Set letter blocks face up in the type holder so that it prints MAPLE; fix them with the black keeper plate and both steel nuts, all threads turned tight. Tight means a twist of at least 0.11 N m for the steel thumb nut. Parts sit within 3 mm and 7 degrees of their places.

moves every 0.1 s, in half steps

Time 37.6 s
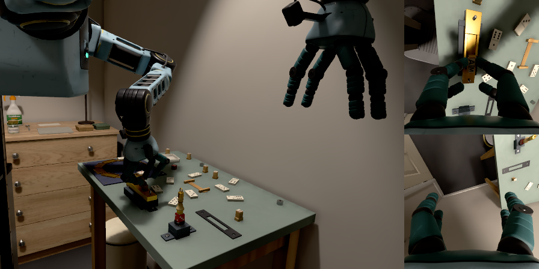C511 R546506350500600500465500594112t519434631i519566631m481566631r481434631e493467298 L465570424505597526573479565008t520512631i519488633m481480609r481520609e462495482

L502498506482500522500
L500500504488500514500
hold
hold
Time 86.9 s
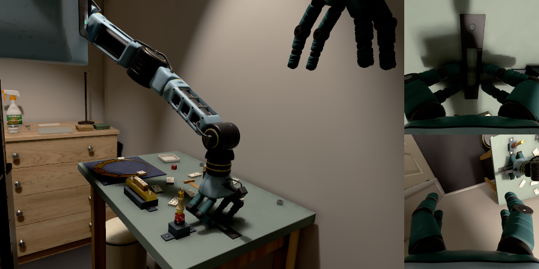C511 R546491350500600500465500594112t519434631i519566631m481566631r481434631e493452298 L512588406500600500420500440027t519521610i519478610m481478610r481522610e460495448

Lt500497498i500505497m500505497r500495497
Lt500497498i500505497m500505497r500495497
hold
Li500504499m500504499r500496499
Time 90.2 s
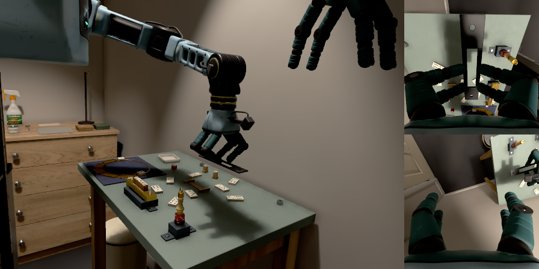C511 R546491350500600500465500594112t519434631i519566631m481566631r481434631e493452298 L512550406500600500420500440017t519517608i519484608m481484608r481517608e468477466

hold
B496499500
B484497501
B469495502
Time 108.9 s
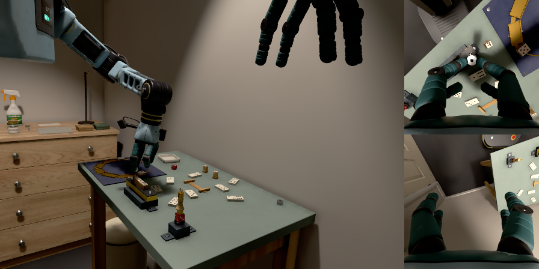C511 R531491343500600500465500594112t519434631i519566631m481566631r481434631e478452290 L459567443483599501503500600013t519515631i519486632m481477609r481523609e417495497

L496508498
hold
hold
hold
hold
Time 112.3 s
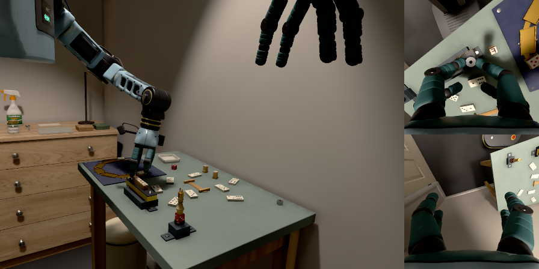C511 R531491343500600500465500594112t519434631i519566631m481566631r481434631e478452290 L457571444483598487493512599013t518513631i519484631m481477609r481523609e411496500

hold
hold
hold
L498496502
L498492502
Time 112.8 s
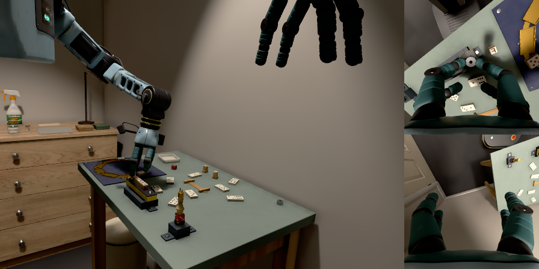C511 R531491343500600500465500594112t519434631i519566631m481566631r481434631e478452290 L457571444483598487493512599013t518513631i519484631m481477609r481523609e411496500

L498484500500504500500
L498480498500512500500
L498482494500532500500
L496488490500556500500
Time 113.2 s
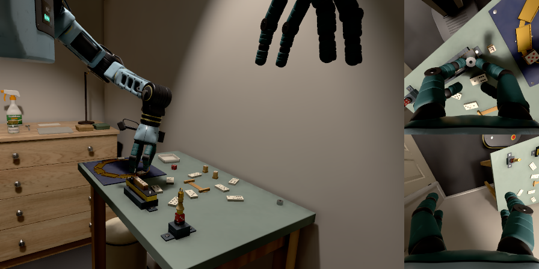C511 R531491343500600500465500594112t519434631i519566631m481566631r481434631e478452290 L457568444482598488502512599013t518513631i519484631m481477609r481523609e412495500

L494494484500586500500e542490486
L490496480500608500500
L486498480500624500500
L482498480500630500500
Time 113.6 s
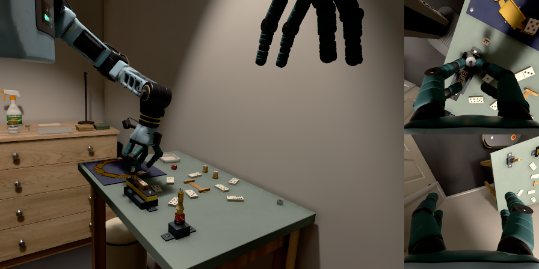C511 R531491343500600500465500594112t519434631i519566631m481566631r481434631e478452290 L456568441479598499554512583013t518513631i519484631m481477609r481523609e418494498

L478498482500634500500
L474498484500634500500
L472498490502636500500
L470500492502636500500
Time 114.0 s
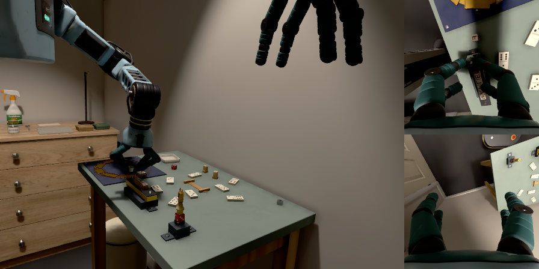C511 R531491343500600500465500594112t519434631i519566631m481566631r481434631e478452290 L453568439484598514596512526013t518513631i519484631m481477609r481523609e424492495

L468500498502636500500
L468500502500634500500e518468506
L468500506500634502500
L470498510500634502500
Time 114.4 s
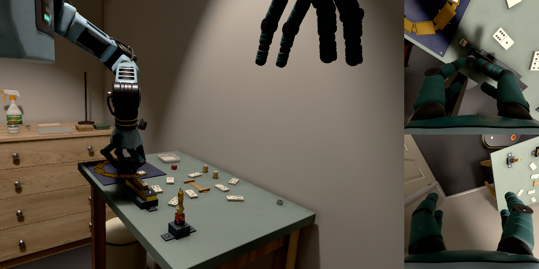C511 R531491343500600500465500594112t519434631i519566631m481566631r481434631e478452290 L448568440497598521589512456013t518513631i519484631m481477609r481523609e427488496

L470498514500634502500
L474498518500632500500
L478500518500624500500
L482500518500612500500e492454524
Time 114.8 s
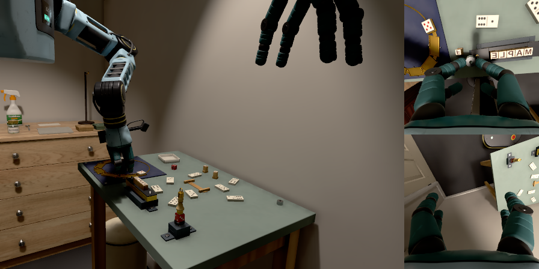C511 R531491343500600500465500594112t519434631i519566631m481566631r481434631e478452290 L446568442510598519547512413013t518513631i519484631m481477609r481523609e426482499

L486500516500588500500
L492498512500562500500
L494500506500536500500
hold
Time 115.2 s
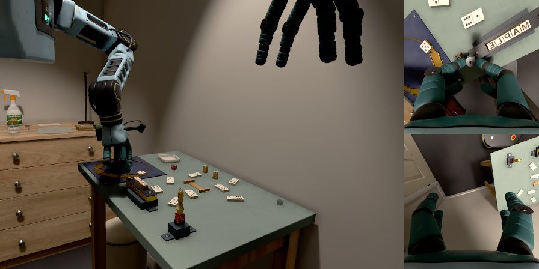C511 R531491343500600500465500594112t519434631i519566631m481566631r481434631e478452290 L445568444517598513509512401013t518513631i519484631m481477609r481523609e425477502

hold
hold
hold
L500498500500490500500
L500498496500476500500
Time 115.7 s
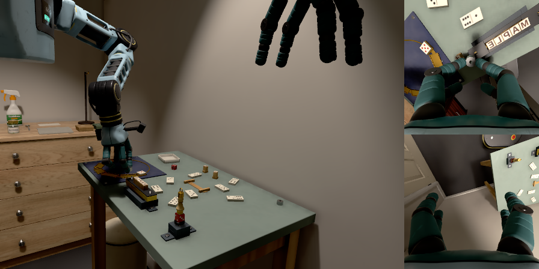C511 R531491343500600500465500594112t519434631i519566631m481566631r481434631e478452290 L444568444517598513507512401013t518513631i519484631m481477609r481523609e425477502

L504498492500448500500
L506500486500422500500
L512500484500396500500
L518500482500378500500e512546470
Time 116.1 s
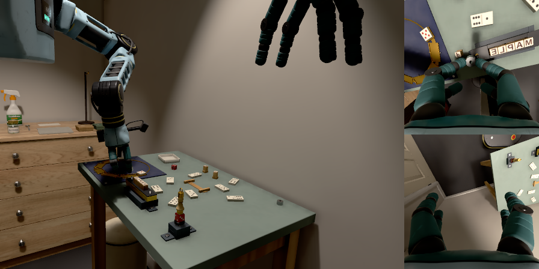C511 R531491343500600500465500594112t519434631i519566631m481566631r481434631e478452290 L446568442511598518540512409013t518513631i519484631m481477609r481523609e426481500

L524498482500366500500e512544470
L528498484500362500500e508540472
L530498488500360498500e502538476
L530500494500358498500
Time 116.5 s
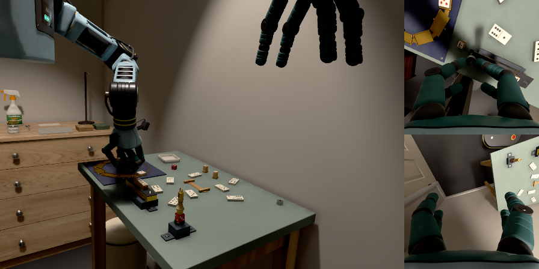C511 R531491343500600500465500594112t519434631i519566631m481566631r481434631e478452290 L450568440496598521590512458013t518513631i519484631m481477609r481523609e427488496

L532500500500358498500
L532500506500358500500
L530500510500358500500
L528500514500358500500
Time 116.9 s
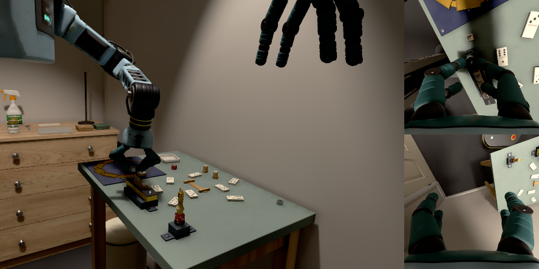C511 R531491343500600500465500594112t519434631i519566631m481566631r481434631e478452290 L454568439484598515597512523013t518513631i519484631m481477609r481523609e425492494

L526500518500358500500
L522498520500360498500
L518498522500370498500e462506520
L512500520500384498500e462502522
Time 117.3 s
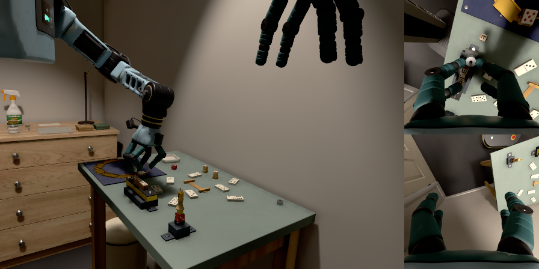C511 R531491343500600500465500594112t519434631i519566631m481566631r481434631e478452290 L458568441479598500554512583013t518513631i519484631m481477609r481523609e419495497

L506500518498408500500
L504500514498434500500
L500500508500462500500
hold
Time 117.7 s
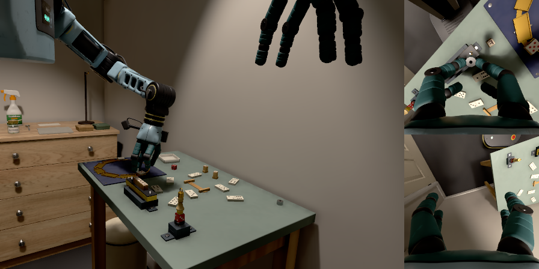C511 R531491343500600500465500594112t519434631i519566631m481566631r481434631e478452290 L460568444481598489507512599013t518513631i519484631m481477609r481523609e415495499

hold
L498500500500498500500
hold
hold
L486506498508490500500
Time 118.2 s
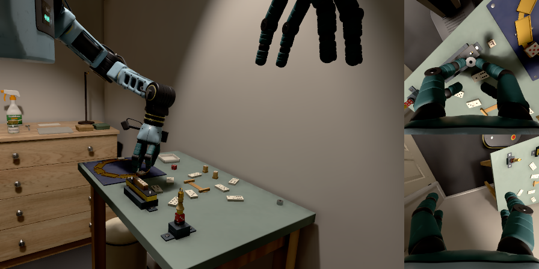C511 R531491343500600500465500594112t519434631i519566631m481566631r481434631e478452290 L460568444482598489504512599013t518513631i519484631m481477609r481523609e414495499

L476510496514482502500
L476514496514480502500
L484512496
L492510498
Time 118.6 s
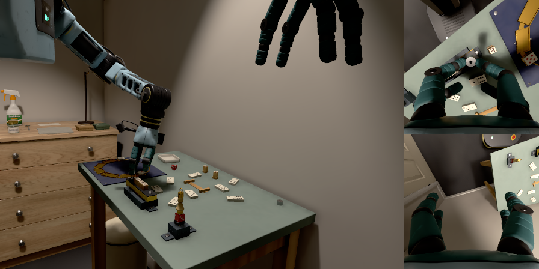C511 R531491343500600500465500594112t519434631i519566631m481566631r481434631e478452290 L457570443482598493495506600013t518513631i519484631m481477609r481523609e414496499

L496510500
L498508500
L498508500
L498506500
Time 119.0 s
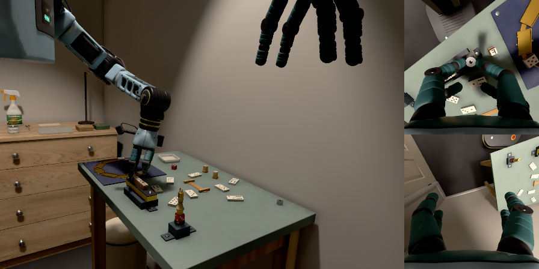C511 R531491343500600500465500594112t519434631i519566631m481566631r481434631e478452290 L457571443482598494494505600013t518513631i519484631m481477609r481523609e414497498

L498506500
L498504502
hold
Lt501501500i500504501
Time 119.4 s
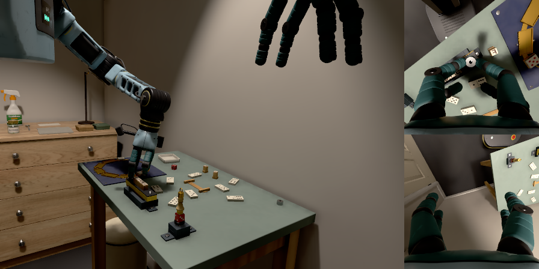C511 R531491343500600500465500594112t519434631i519566631m481566631r481434631e478452290 L457572443482598494494505600013t518513631i519484631m481477609r481523609e414497498

Lt502502500i500506501
Lt502503500i500507501
Lt502501500i500509499
Lt501498500i500509498
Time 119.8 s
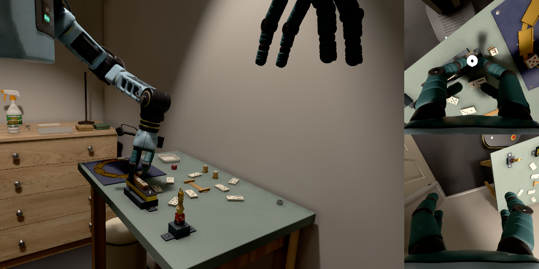C511 R531491343500600500465500594112t519434631i519566631m481566631r481434631e478452290 L457572443482598494494505600014t520517631i519486633m481477609r481523609e414497498

L496498500t499495499i500508496
L496496502
L498494502
Lt498495499i500498498
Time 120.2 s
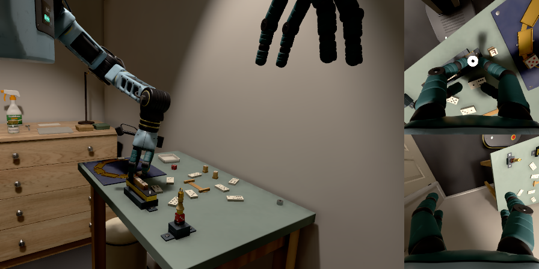C511 R531491343500600500465500594112t519434631i519566631m481566631r481434631e478452290 L457572443482598494494505600013t519517632i519487632m481477609r481523609e414497498

L498494500t498492498i500497498
Lt498491497i500497498
Lt499492497i500501498
Lt501495498i500506498
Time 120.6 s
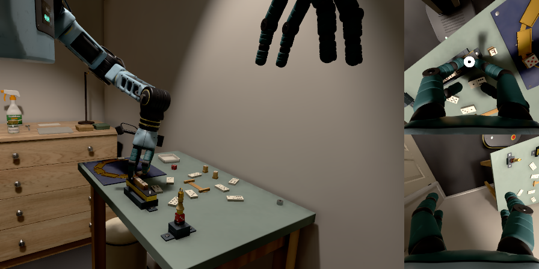C511 R531491343500600500465500594112t519434631i519566631m481566631r481434631e478452290 L457571443482598494494505600014t517510630i519480631m481477609r481523609e414497498

Lt502499499i500511498
L498500500
hold
L498496500
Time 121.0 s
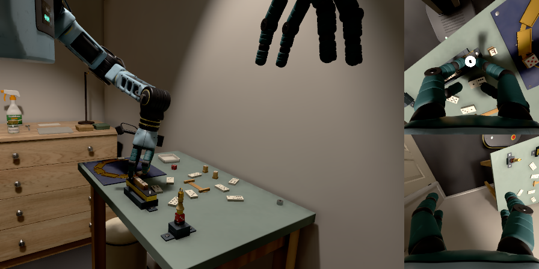C511 R531491343500600500465500594112t519434631i519566631m481566631r481434631e478452290 L457571443482598494494505600013t519513630i519483631m481477609r481523609e414497498

L498492500
L498484500500506500500
L498480498500514500500
L498482494500534500500
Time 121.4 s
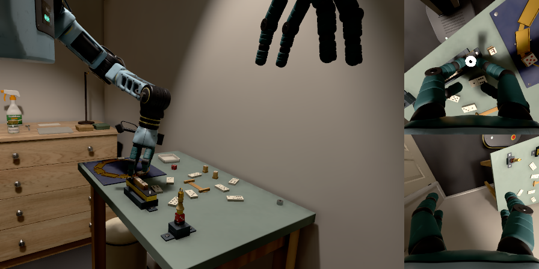C511 R531491343500600500465500594112t519434631i519566631m481566631r481434631e478452290 L457569443482598494497505600013t519513630i519484631m481477609r481523609e414496499

L496488490500556500500
L494494484500584500500
L490496482500606500500
L486498478500620500500
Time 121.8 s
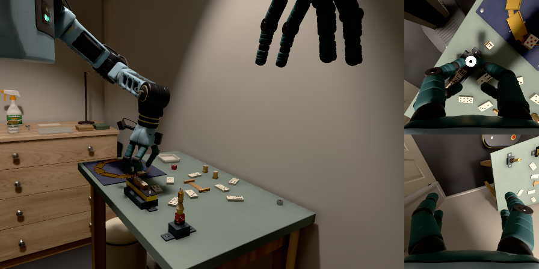C511 R531491343500600500465500594112t519434631i519566631m481566631r481434631e478452290 L456568441481598501533505594013t519513630i519484631m481477609r481523609e418495497

L482498480502628500500
L478498482500632500500e536482488
L476498486500634500500e532478492
L474498490500634500500e526474498
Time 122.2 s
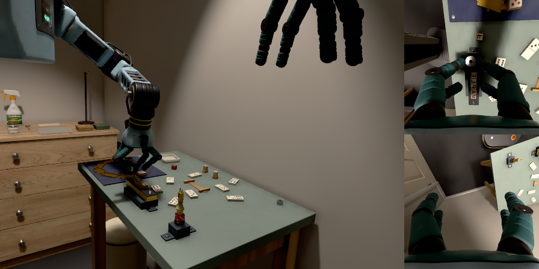C511 R531491343500600500465500594112t519434631i519566631m481566631r481434631e478452290 L454568438487598513586505551013t519513630i519484631m481477609r481523609e424493495

L470500492500632500500e520474502
L470500496500632500500e516470506
L470500502500632500500
L470498506500634500500
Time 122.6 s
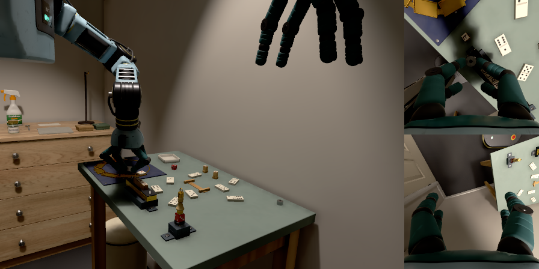C511 R531491343500600500465500594112t519434631i519566631m481566631r481434631e478452290 L450568438497598519599505491013t519513630i519484631m481477609r481523609e426489495

L472498510500634500500
L474500514500634500500
L478500518502632500500e494450528
L480500518502622500500e496446526
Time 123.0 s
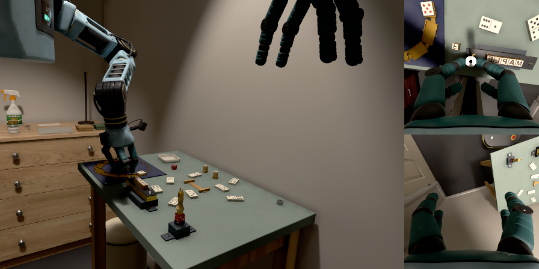C511 R531491343500600500465500594112t519434631i519566631m481566631r481434631e478452290 L447568439512598515562504422013t519513630i519484631m481477609r481523609e426483499

L484498518500610500500
L490498514500586502500
L492498510500560502500
L494500506500534502500
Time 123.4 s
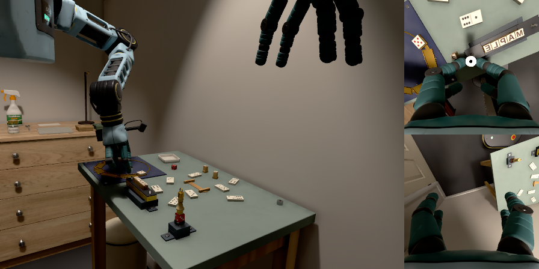C511 R531491343500600500465500594112t519434631i519566631m481566631r481434631e478452290 L445568441518598508519505402013t519513630i519484631m481477609r481523609e425476503

L496500504500516500500
hold
hold
L498500500500502500500
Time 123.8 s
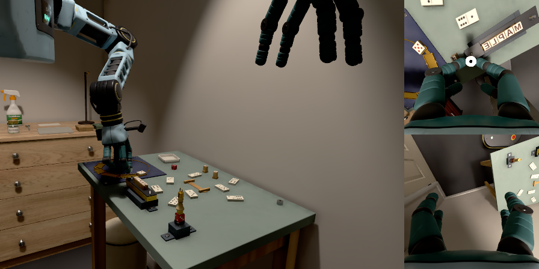C511 R531491343500600500465500594112t519434631i519566631m481566631r481434631e478452290 L445568442518598506508505400013t519513630i519484631m481477609r481523609e424475503

hold
hold
hold
L500500498500490500500
L500498496500476498500
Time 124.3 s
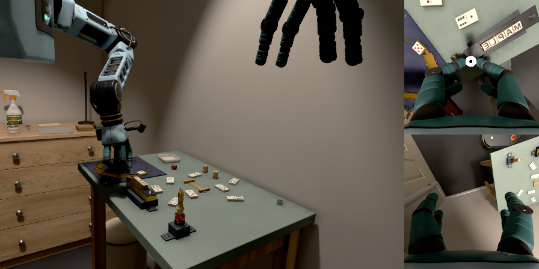C511 R531491343500600500465500594112t519434631i519566631m481566631r481434631e478452290 L445568442518598506508505400013t519513630i519484631m481477609r481523609e425475503

L502498492500448498500
L506498488500422500500
L510500484500396500500
L516500482500380500500e514550470
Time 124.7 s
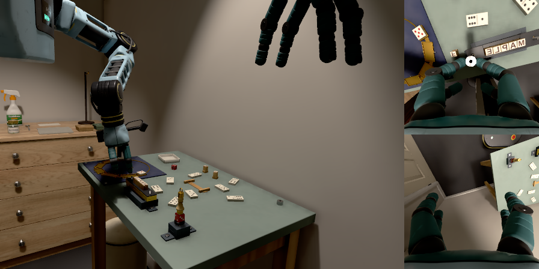C511 R531491343500600500465500594112t519434631i519566631m481566631r481434631e478452290 L446568440515598512541505409013t519513631i519484631m481477609r481523609e425480501

L522500484500368498500e512550468
L524498486500362498500e510544470
L528498490500360498500
L528498494500360500500
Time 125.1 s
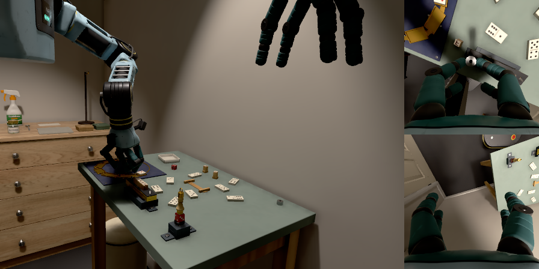C511 R531491343500600500465500594112t519434631i519566631m481566631r481434631e478452290 L450568438503598519591505459013t519513631i519484631m481477609r481523609e427487496

L528500500500360500500
L528500504500360500500
L528500508500360498500
L528500512500360498500
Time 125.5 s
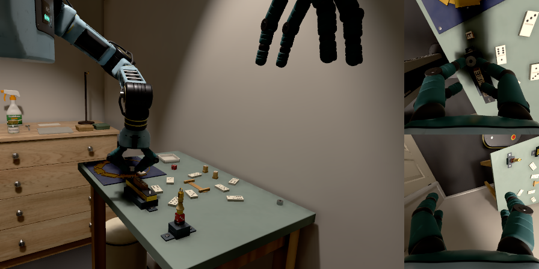C511 R531491343500600500465500594112t519434631i519566631m481566631r481434631e478452290 L454568438489598516594505532013t519513631i519484631m481477609r481523609e425493494

L526500518500360498500e476516506
L522500522500362498500e472512512
L516498524500372500500
L510498522500384500500
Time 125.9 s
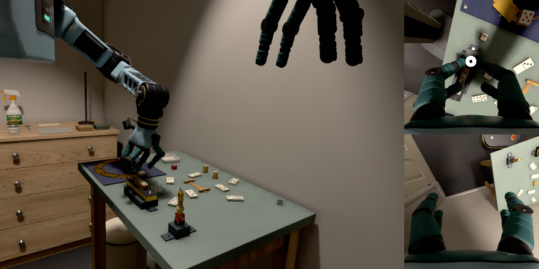C511 R531491343500600500465500594112t519434631i519566631m481566631r481434631e478452290 L458568440482598506555505583013t519513631i519484631m481477609r481523609e421495495

L506498518498410500500
L504500512500436500500
L502500508500462500500
hold
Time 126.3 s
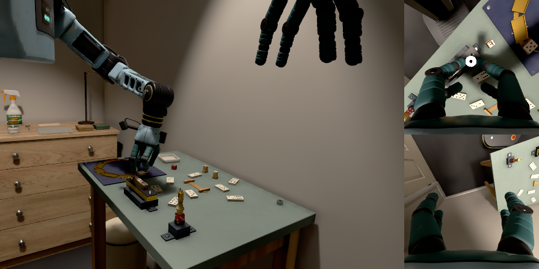C511 R531491343500600500465500594112t519434631i519566631m481566631r481434631e478452290 L459568442481598497508505600013t519513631i519484631m481477609r481523609e417496497

L498500502
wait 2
L498500500
hold
L498500500
hold
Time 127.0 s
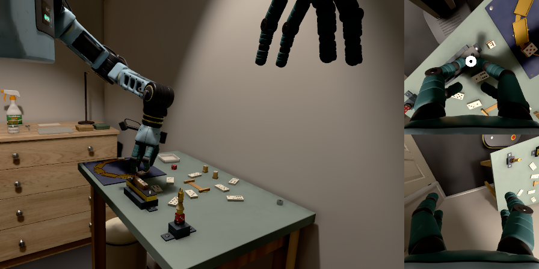C511 R531491343500600500465500594112t519434631i519566631m481566631r481434631e478452290 L459568443481598496505505600013t519513631i519484631m481477609r481523609e417496497

hold
L496502500500502502500
L496506500502506506500
L494510500504510512500
L494514500506512516500
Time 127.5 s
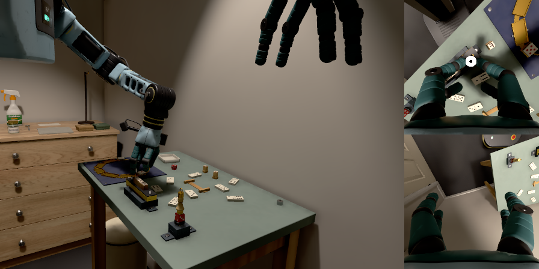C511 R531491343500600500465500594112t519434631i519566631m481566631r481434631e478452290 L459569443479598497507504600013t519513631i519484631m481477609r481523609e418497496

L492514498506514518500
L492516498506514518500
L492514498506514516500
L494512498506510512500
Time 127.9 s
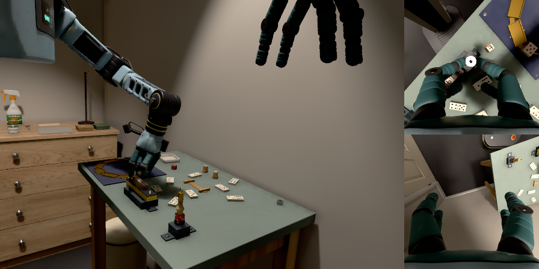C511 R531491343500600500465500594112t519434631i519566631m481566631r481434631e478452290 L458572442468595503515502599013t519513631i519484631m481477609r481523609e422498492

L494506500504508508500
L496504500502504504500
hold
hold
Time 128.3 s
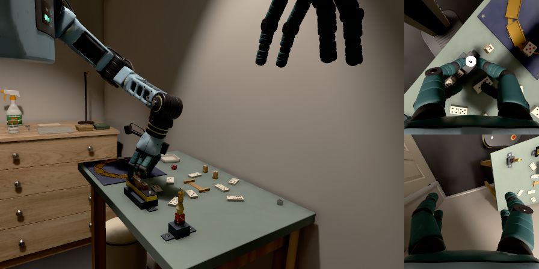C511 R531491343500600500465500594112t519434631i519566631m481566631r481434631e478452290 L457572442466594505518501598013t519513631i519484631m481477609r481523609e423498491

hold
L498502500500498498500
L498502502500496496500
L496504502
L496504502500496498500
